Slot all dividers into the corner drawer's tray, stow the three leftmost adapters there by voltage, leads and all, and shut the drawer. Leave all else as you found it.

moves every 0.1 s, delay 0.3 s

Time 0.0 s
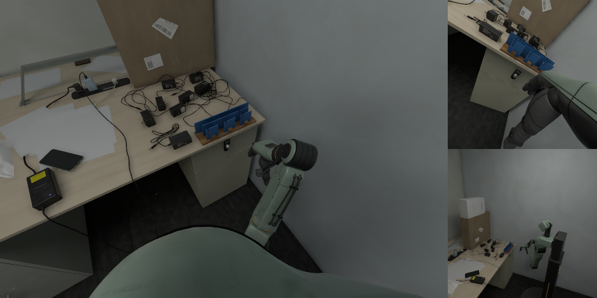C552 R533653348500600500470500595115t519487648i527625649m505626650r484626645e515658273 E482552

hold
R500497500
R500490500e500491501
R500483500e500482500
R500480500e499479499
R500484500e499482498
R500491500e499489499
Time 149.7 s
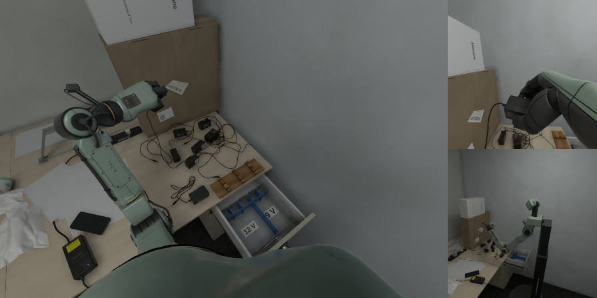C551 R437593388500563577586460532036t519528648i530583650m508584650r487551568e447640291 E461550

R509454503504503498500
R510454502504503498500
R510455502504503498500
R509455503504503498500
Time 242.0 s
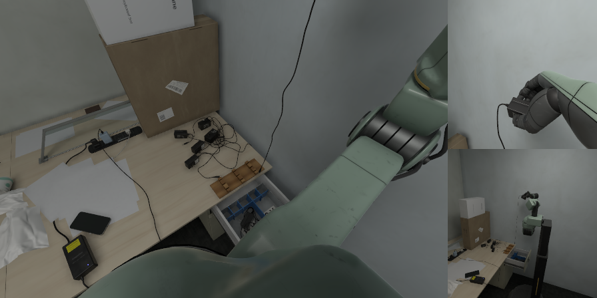C551 R561486356473550583573455551030t519530649i531580649m509579650r487552568e570559304 E461550

R511500484499502501500
R509500487
R508500490499501501500
R506504493499501501500
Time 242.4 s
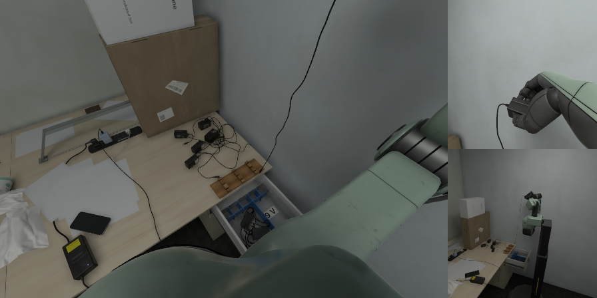C551 R568486347476551583574455549030t519530649i531580649m509579650r487552568e578558293 E461550

R504511495500501501500
R501524497500500501500
R500535499500499502500
R500527500
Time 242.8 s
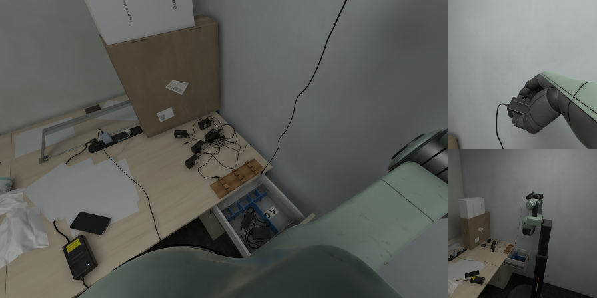C551 R571487343476551583576457548030t519530649i531580649m509579650r487552568e581558288 E461550

R500510500
hold
hold
hold
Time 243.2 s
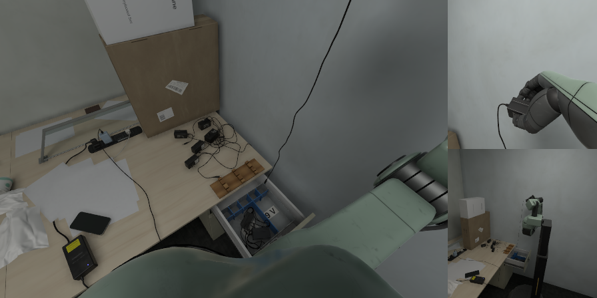C551 R571499342475550583577458548030t519530649i531580649m509579650r487552568e581570286 E461550

hold
hold
R500500500
hold
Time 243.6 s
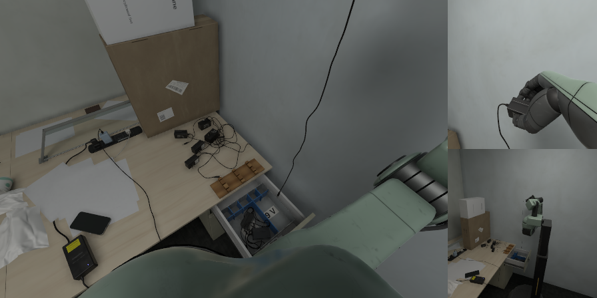C551 R572499342475550583577458549030t519530649i531580649m509579650r487552568e582570287 E461550

Rt505531490m498487495
hold
hold
hold
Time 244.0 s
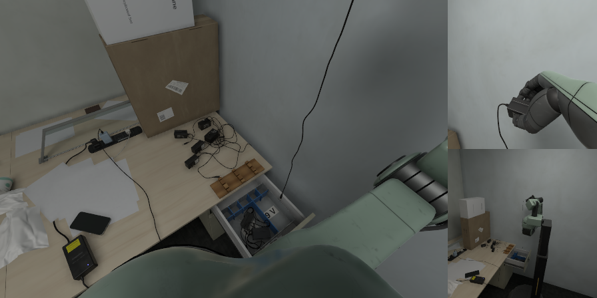C551 R572499342475550583577458549030t519530649i531580649m509579650r487552568e582570287 E461550

hold
hold
hold
hold
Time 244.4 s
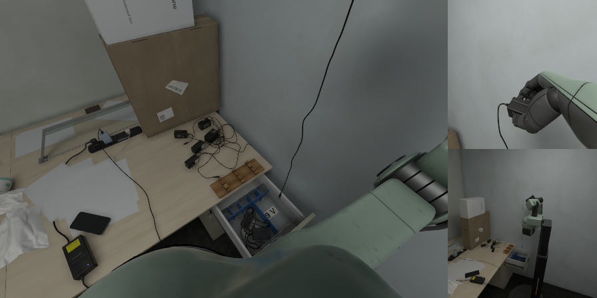C551 R572499342475550583577458549030t520530649i531580649m508579650r487552568e582570286 E461550

hold
hold
hold
hold
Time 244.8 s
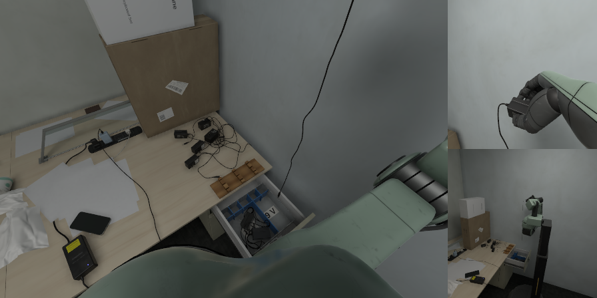C551 R572499342475550583577458549030t520530649i531580649m508579650r487552568e582570286 E461550

hold
hold
hold
hold
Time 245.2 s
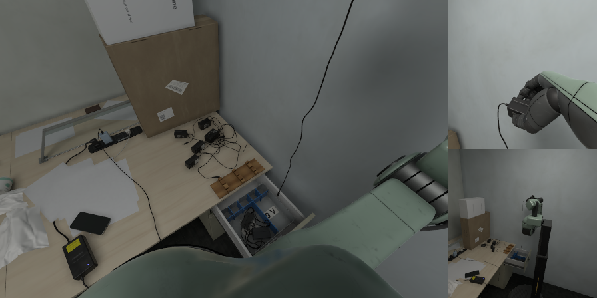C551 R572499342475550583577458549030t520530649i531580649m508579650r487552568e582570286 E461550

hold
hold
hold
hold
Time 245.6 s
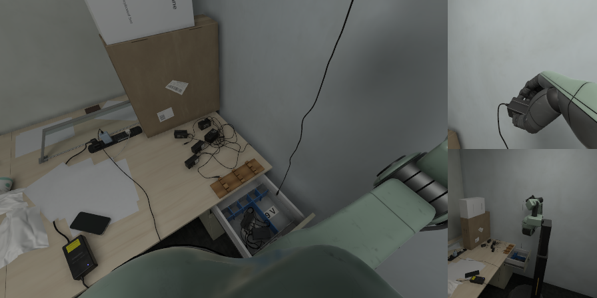C551 R572499342475550583577458549030t520530649i531580649m508579650r487552568e582570286 E461550

hold
hold
hold
hold
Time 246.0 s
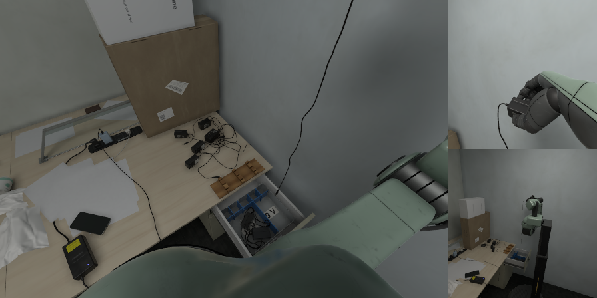C551 R572499342475550583577458549030t520530649i531580649m508579650r487552568e582570286 E461550

Rt503531490i498484495m500488496
hold
hold
hold
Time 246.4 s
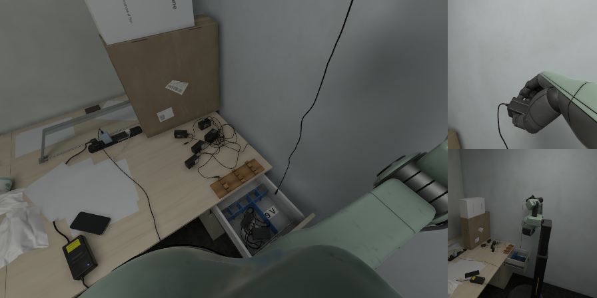C551 R572499342475550583577458549030t520530649i531580649m508579650r487552568e582570286 E461550

hold
hold
R500511500
R499523500500501501500
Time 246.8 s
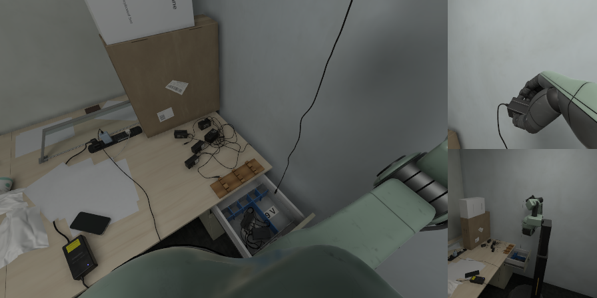C551 R572499342475550583577458549030t520530649i531580649m509579650r487552568e582570286 E461550

R499536500500501502500
R499546500500500503500
R499550499500501503500
R498550498499502502500
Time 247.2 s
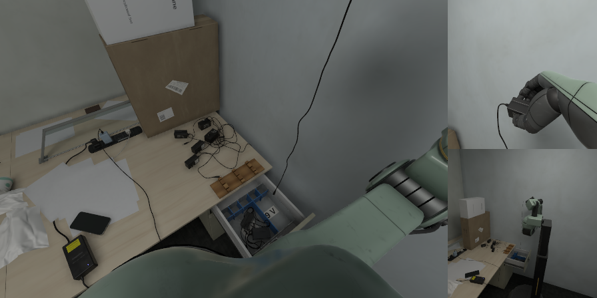C551 R572506342475550583578459548030t520530649i531580649m509579650r487552568e581575287 E461550

R497549498498503502500
R496549498498504502500
R498547496497504503500
R501545493497504503500
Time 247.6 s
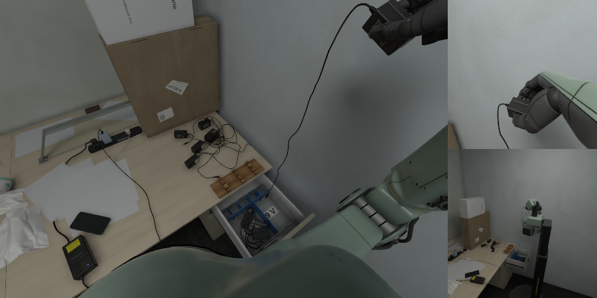C551 R571528342476549584580462546030t520530649i531580649m509579650r487552568e576597285 E461550

R510538482497505503500
R519532472496506503500
R522529468496505504500
R522531470496504505500
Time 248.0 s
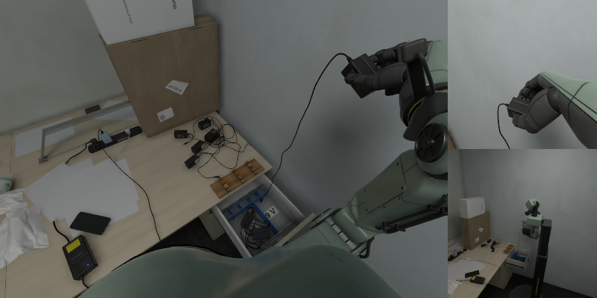C551 R571549339479551584585467541030t520530649i531580649m509579650r487552568e567617281 E461550

R520534474495504505500
R518537478495504505500
R515540482495503505500
R510543487495502505500
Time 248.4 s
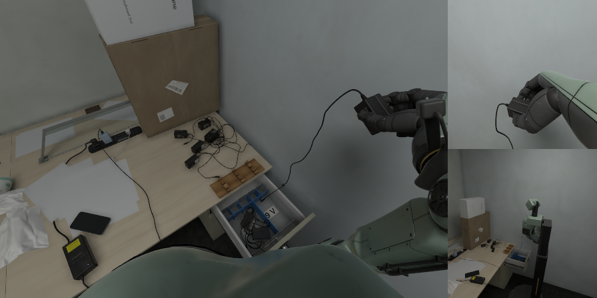C551 R581563326482554582590475536030t520530649i531580649m509579650r487552568e565628267 E461550

R503545495495502506500
R496545503495502506500
R488541515495503506500
R481536524495503506500
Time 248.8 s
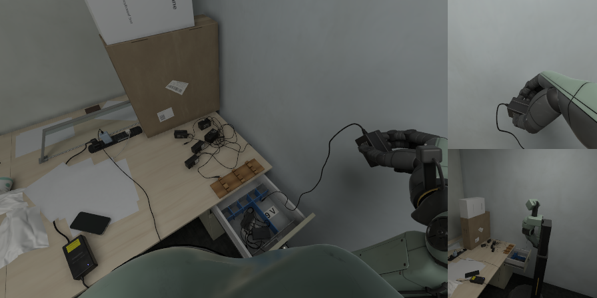C551 R587582318481558579593485533030t520530649i531580649m509579650r487552568e556640257 E461550

R477532528496503505500
R476531530496503505500
R475530530496504505500
R476531529496505504500t505531490m499487495
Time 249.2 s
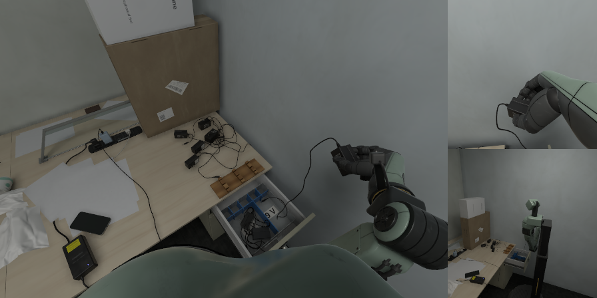C551 R580600326478561576595496530030t520530649i531580649m509579650r487552568e541650259 E461550

R477534525497505503500
R481538519497505503500
R491540504497506503500
R502540489497507503500
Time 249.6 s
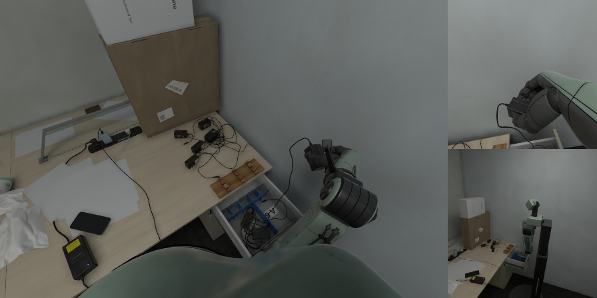C551 R570615339479564574597504524030t520530649i531580649m509579650r487552568e525656264 E461550

R510536477497507503500
R514531470497507503500
R516529467496508503500
R517528467496508502500
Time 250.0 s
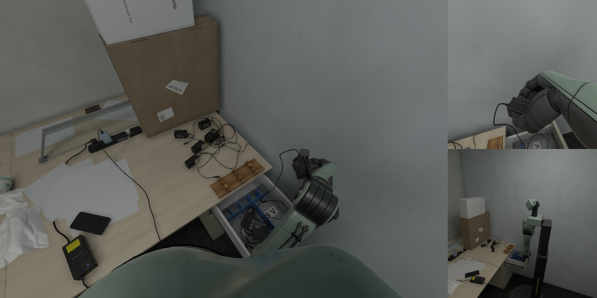C551 R568633339483567572598510514030t520530649i531580649m509579650r487552568e510662257 E461550

R516529469496507502500
R514531471496507503500
R509536480496508503500
R501540491496508502500
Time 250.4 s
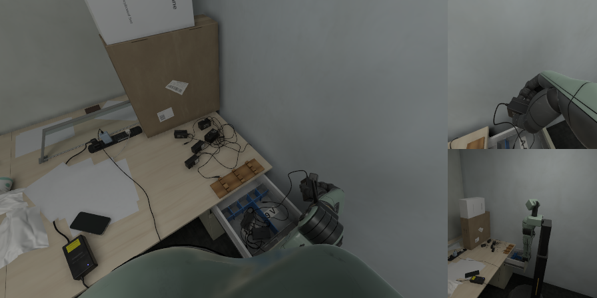C551 R575646324488570570599515503030t520530649i531580649m509579650r487552568e501665247 E461550

R491541505495507502500
R484540517496506502500
R480537525497506501500
R478535528497506501500
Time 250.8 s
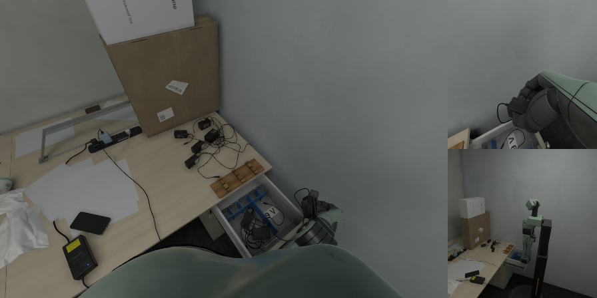C551 R578660317492573568598519492030t520530649i531580649m509579650r487552568e492665241 E461550

R477533529497504501500
R477533529497503501500
R479535528498503501500
R481537526498502501500
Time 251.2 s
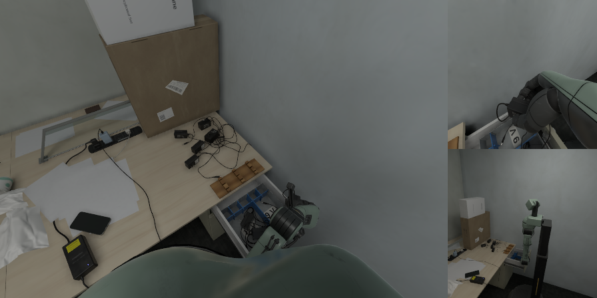C551 R569680328496577564596520481030t520530649i531580649m509579650r487552568e487665236 E461550

R484540522498502501500
R488542518498502501500
R490544516
R493544515499501501500
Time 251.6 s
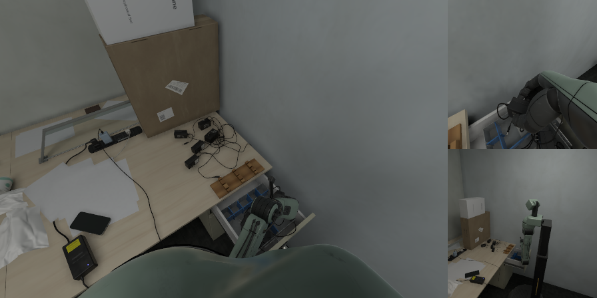C551 R560696340498580561595520476030t520530649i531580649m509579650r487552568e489665236 E461550

R499541513
R506538512
R509536512
R509534512
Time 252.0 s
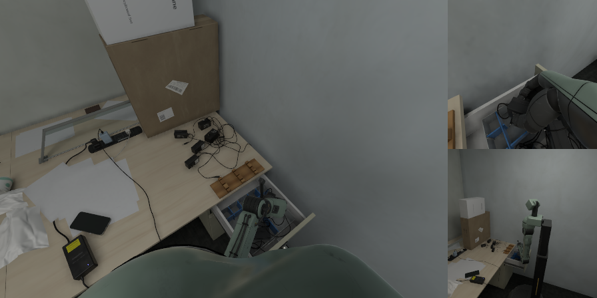C551 R556714347499581559594521474030t520530649i531580649m509579650r487552568e491665240 E461550

R507531509
R505529506
R504525503
R502521500
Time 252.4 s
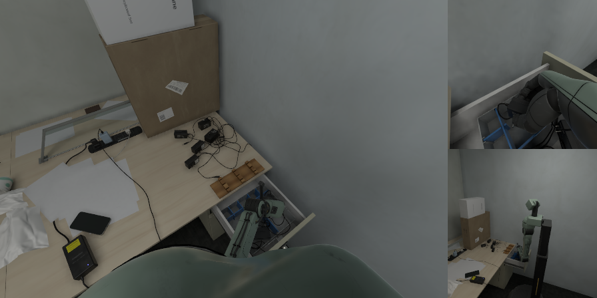C551 R560732353498581559594521474030t520530649i531580649m509579650r487552568e494665247 E461550

R501517499
R500514499
R500510500
R500507500
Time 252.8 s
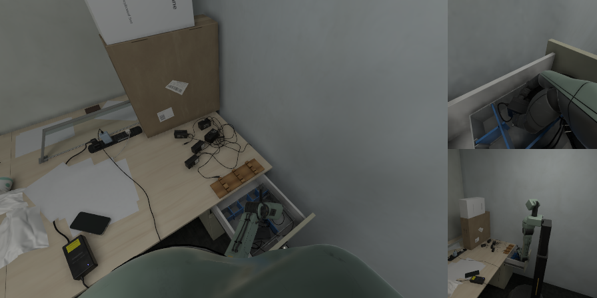C551 R561743354498581559594521474030t520530649i531580649m509579650r487552568e496665252 E461550

hold
R500501500
hold
hold
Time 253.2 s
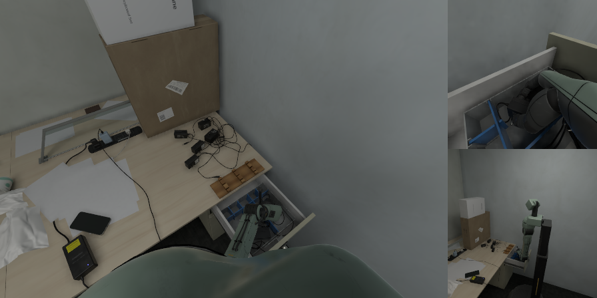C551 R561748354498581559594521474030t520530649i531580649m509579650r487552568e497664253 E461550

R500495500
R500488500
R500479500
R500469500
R500460500
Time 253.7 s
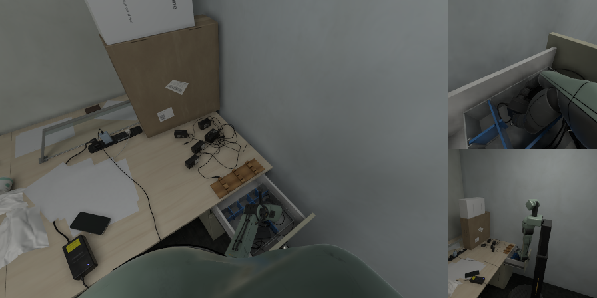C551 R561747354499581559594521473030t520530649i531580649m509579650r487552568e497664253 E461550

R500453500
R500449501
R500450499t503531490
R499451495500498500500
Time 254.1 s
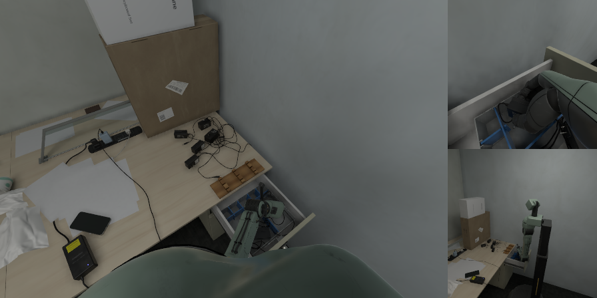C551 R561736354499581559594521473030t520530649i531580649m509579650r487552568e495665249 E461550

R498452491501497500500
R498453490502497500500
R498454491502496500500
R499455493502496500500
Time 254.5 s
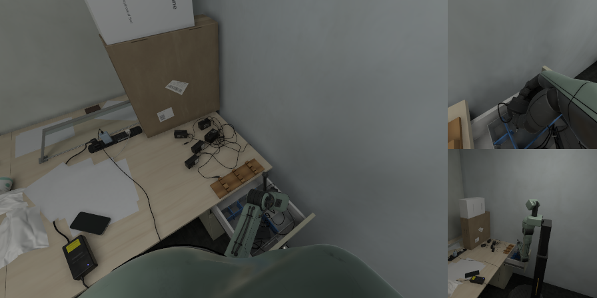C551 R560711353498581559594521474030t520530649i531580649m509579650r487552568e494665246 E461550

R499454494502496500500
R499454495503496499500
R499454496503496499500
R500454496503497499500
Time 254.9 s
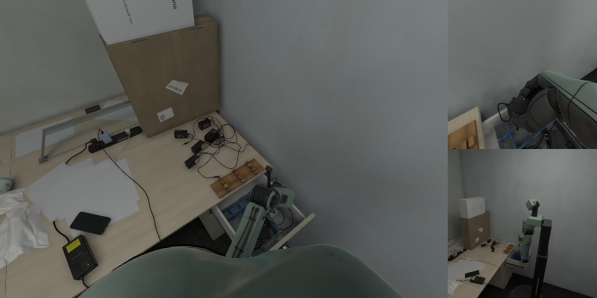C551 R559693350496579561595521479030t520530649i531580649m509579650r487552568e493665244 E461550

R500454497503497498500
R500454498503496498500
R500458498503497498500
R501474499502498499500
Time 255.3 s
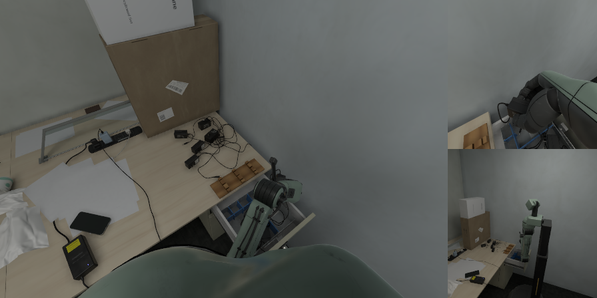C551 R559670347494576564597520486030t520530649i531580649m509579650r487552568e495665247 E461550

hold
R500499501
hold
hold
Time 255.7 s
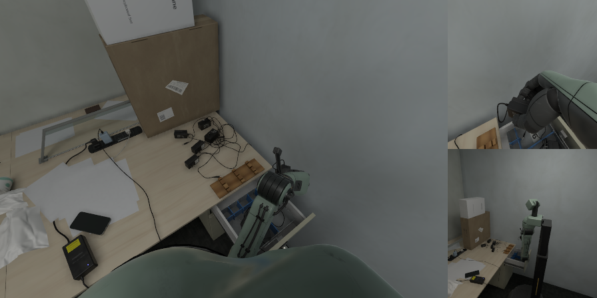C551 R559653346493574567598518491030t520530649i531580649m509579650r487552568e498664252 E461550

hold
hold
hold
hold
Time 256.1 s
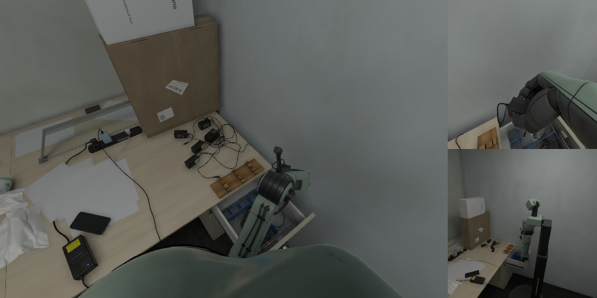C551 R559653346493574567598518491030t520530649i531580649m509579650r487552568e498664252 E461550

hold
hold
hold
hold
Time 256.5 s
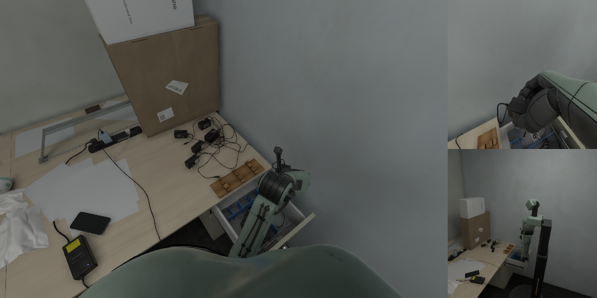C551 R559653346493574567598518491030t520530649i531580649m509579650r487552568e498664252 E461550

hold
R493502505
R485505512498499499500
R475509520
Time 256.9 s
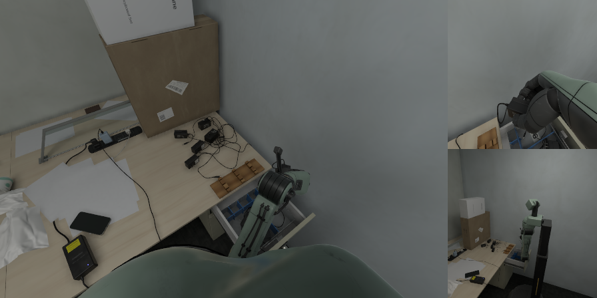C551 R559653346493574567598518491030t520530649i531580649m509579650r487552568e498664252 E461550

R468513526498499500500
R464516527498499500500
R463517524498499499500
R464520517498499499500
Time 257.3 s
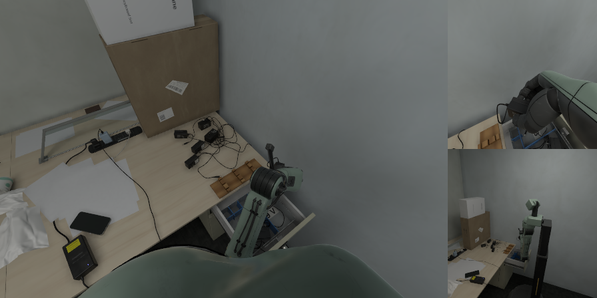C551 R552655352493575565598517491030t520530649i531580649m509579650r487552568e497664254 E461550

R468522508498500500500
R484519486498500500500
R502513465498500500500
R514507454498500500500
